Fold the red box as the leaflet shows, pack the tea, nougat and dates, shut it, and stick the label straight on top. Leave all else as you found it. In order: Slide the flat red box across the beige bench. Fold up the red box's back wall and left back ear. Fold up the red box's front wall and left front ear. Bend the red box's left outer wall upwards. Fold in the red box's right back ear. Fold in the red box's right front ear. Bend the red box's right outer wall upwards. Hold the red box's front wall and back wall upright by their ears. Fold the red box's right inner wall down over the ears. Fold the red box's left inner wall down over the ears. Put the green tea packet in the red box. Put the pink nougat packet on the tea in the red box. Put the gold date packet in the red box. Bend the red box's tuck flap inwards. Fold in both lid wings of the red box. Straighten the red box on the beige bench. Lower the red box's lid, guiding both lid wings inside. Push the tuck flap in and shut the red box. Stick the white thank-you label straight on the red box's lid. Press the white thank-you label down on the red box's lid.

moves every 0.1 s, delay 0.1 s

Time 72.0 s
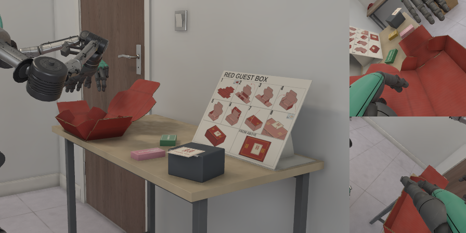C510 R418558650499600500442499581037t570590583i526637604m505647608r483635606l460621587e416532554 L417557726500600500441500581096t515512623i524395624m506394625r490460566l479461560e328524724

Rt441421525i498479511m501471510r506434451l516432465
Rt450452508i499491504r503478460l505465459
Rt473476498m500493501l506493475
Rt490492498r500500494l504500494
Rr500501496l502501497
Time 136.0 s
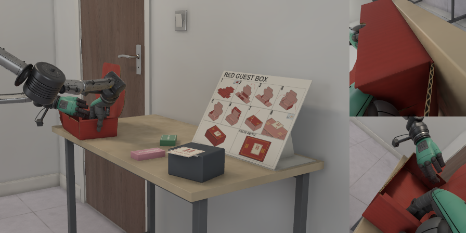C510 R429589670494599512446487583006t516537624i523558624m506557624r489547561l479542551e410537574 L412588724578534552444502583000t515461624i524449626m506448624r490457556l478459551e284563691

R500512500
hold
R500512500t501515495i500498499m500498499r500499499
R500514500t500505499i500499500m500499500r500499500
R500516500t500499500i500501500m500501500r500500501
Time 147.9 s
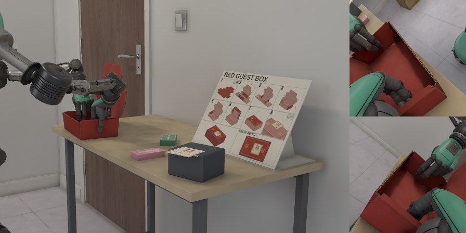C510 R430590671495599513447486584004t516533624i524552625m507552623r490544555l478542551e415537571 L401590719494599513458485590010t515464623i523438624m506439624r490458560l479459554e317545722

Lt502476490m500507497
Lt502474489i499508497
Lt503474489
Lt503473488i499507498m499505498
Lt503472487r500500499l500500499
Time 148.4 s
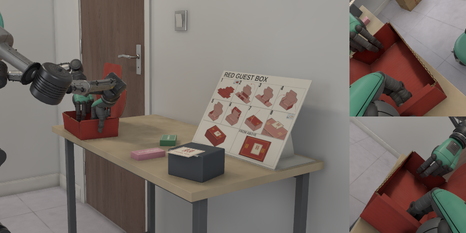C510 R430590671495599513447486584004t516533624i524552625m507552623r490544555l478542551e415537571 L401590719494599513458486590005t515462623i523442623m506443623r490458558l478459553e317545722

Lt503473487i499507498m500505498
L501501499498500499500l500499499
L501501500t502477490i499505498m500503499r499500499l500499499
L501501500496500499500t502480492i499504499m499502500
L501500500494500498500t501482493i499503499m499501500r500500499
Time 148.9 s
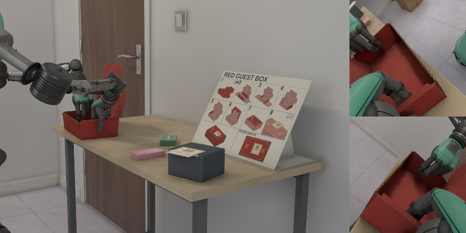C510 R430590671495599513447486584004t516533624i524552625m507552623r490544555l478542551e415537571 L401590720495599512458487590004t515462623i523442624m506443623r490457557l478459552e316545722

L501499501491499496500t501484493i500503499l501500499
L501499502490499495500t501485494i500502499m500501499r500500499
L500500502490500496500m500500499
L500500502490500496500
L500502502491500497500
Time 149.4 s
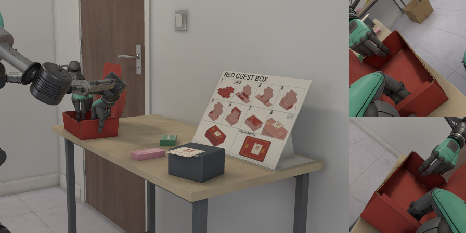C510 R430590671495599513447486584004t516533624i524552625m507552623r490544555l478542551e415537571 L401589720502600496458505591006t515462623i523441624m506441623r490456556l478458551e314546721

Rt502519494i498494498m498493497 L501505502493499497500i500502499
L501508501495499499500i500501500m500500501
L500510501t500485495m500502499
L500511501t500485495
L500513501
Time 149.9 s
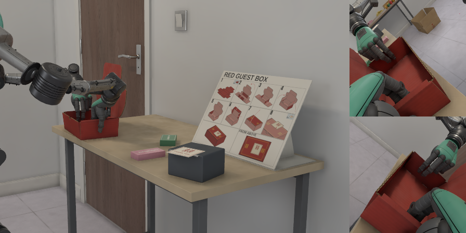C510 R430590671494599513447486584004t516533624i523553625m505552624r490544555l478542551e415537571 L401589720507599488459514590007t515464624i523441624m506442623r490456556l478458551e314547721

Lt501485494i499502499
hold
R499508501
Lt501485495
hold
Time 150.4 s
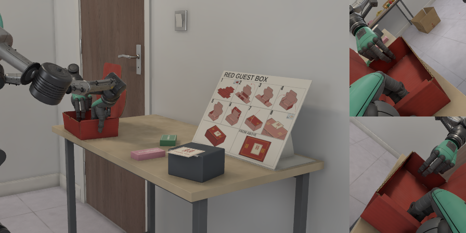C510 R430590671494599513447486584004t516533624i523553625m505552624r490544555l478542551e415537572 L401590720508599489459514590007t516464624i522442623m506443623r490456556l478458551e314547721

R499509501t502513496i499495498m500496498 Lt501489497i500501500r500501500
R499512501t500504499i500499499m500499499 L500515501t500497499r500501500
R499515501t500499500i500501500m500501500 L500517501t500501500i500499500m500499500r500500501
R499517500t500499500i500502500m500502500 L500518502t500501500i500498500m500498500
R499518500t500499499i500502500m500502500r500500501 L499519502m500499500r500500501
Rt500499499i500503500m500503500 Li500501500
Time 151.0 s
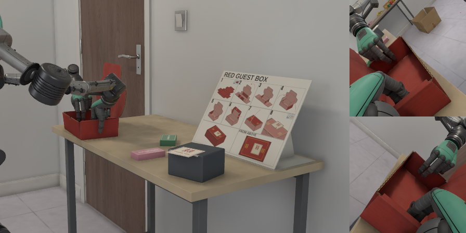C510 R430590671495599514447486584008t516530624i523554625m505553624r490543554l478542551e415537572 L402590719509599488459514590010t516467624i522441623m506442622r490456556l478458551e314547720

Rt500498499i500504500m500504500 L499519503i500502500
Rt500498500 Li500502500
Lt500497499
hold
Rt500502500 Lt499496499
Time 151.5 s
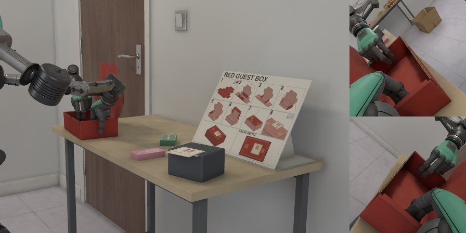C510 R430591672496599514447486584016t516526624i523558625m505557623r490543554l478542551e414538572 L402590719509599488459515590010t516467624i523442624m506442622r490456556l478458551e314547720

Rt500503500r500500503 Lr500500502
Rt500503500 Lt499496499
Rt500503500r500501503
Rt500503500r500501504 Lt500495498
Rt500503500
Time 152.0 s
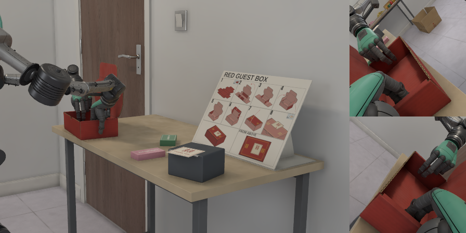C510 R430591672496599514447486584014t516528624i523558625m505557624r490544554l478542551e414538572 L402590719509599488459515590010t516467624i523442624m506442622r490456556l478458551e314547720

Rt499501501i500500501m501502502r499498511l501497506 L499517503t499499500i501496502m501496503r500503509l500502506
R499512499i500497501m501499502r500497512l501497509 L499512503t499501501i501499502m501499503r500504511l501502509
R500507499t499500500i500496500m501498501 L499506502t499502501i501501501m501501502r500503510
R506507504497497503500i500494500m500495500r500499508 L502505503499497504500i500505500m500504500
R514508511497493503500i500494500m500495500 L504506504499494504500i500502500m500505500l500500501
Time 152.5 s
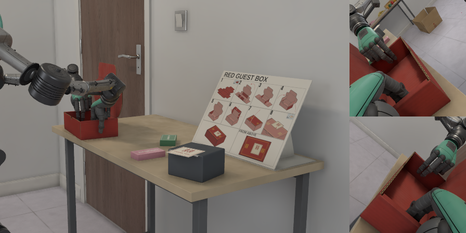C510 R430590672495599514446486583011t515529625i523555626m506556625r490540561l479539559e415537572 L402589720509599488457515589012t515468624i524441626m507441625r490460563l479461559e313547721

R519509514498491502500m500495500 L505507506499492503500i500500499m500505500
R519509514498491501500t500506499i500498499m500500499 L505507508499491502500t500497499i500502499m500501499
R513508510498494501500t501511498i499497498m500499498r500500502l500500498 L504507507t501492498i499504499m499502498r500500501l500500499
R506508505498497502500t501515497i499496498m500498498r500501499l501500497 L502507504500497503500t501489497i499506499m499504497r500500498l501500497
Rt501514496i499496497r500501498 Lt501490497i499506498r500499497
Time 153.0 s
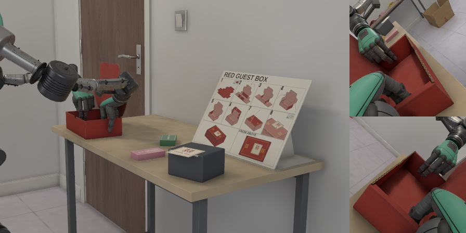C510 R437590677493599513437486577008t515529625i523550626m506552624r490541561l478539559e416536584 L404589722509599488448515584007t515465624i524443625m506443625r490459563l478461559e313548720

R501508500r500501498l501501497 Lm500504498l501499497
Rt500513496r500501498 Lt501490497r500499497
R500506500t500510498i499496499 Lt501492498i499503499m500503499l500500498
R500502500t500503500i499498500r500499500l500499501 L499503502t500497500i500501500m500501500r500501500l500501500
R499497500t500499500i500499500m500501500r500499501 L499499502t500501500i500499500m500499500r500501501l500501501
